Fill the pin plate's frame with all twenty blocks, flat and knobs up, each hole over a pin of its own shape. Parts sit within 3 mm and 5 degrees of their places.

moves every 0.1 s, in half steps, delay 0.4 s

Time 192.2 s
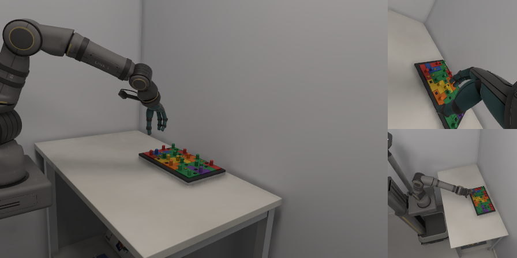C515 R471569502500600502547498588055t513506605i520573605m505573605e390500454

R501500501
hold
hold
hold
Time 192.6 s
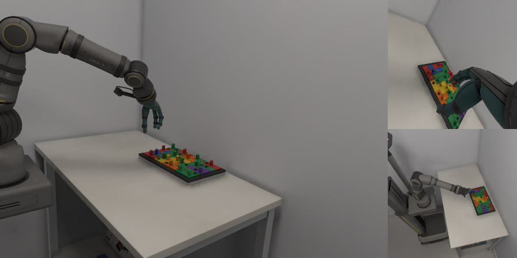C515 R468567502499600502546499589055t513506605i520573605m505573605e387499454

hold
hold
hold
hold
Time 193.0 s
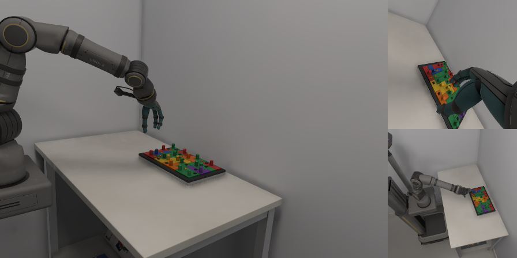C515 R468567502499600502546499589055t513506605i520573605m505573605e388499454

hold
hold
hold
hold
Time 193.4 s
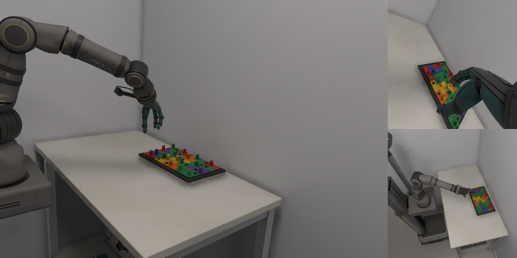C515 R468567502499600502546499589055t513506605i520573605m505573605e388499454

done
